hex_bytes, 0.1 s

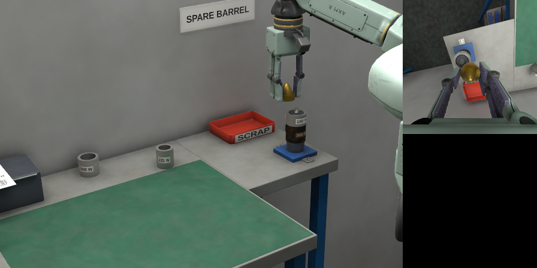R 181 509 1412, 0 100 -1, -94 0 -33, 38. Base. Camera 668, -1 40 92, 100 3 0

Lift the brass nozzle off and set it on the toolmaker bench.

7B68C180F7F97E79C8C26800800800
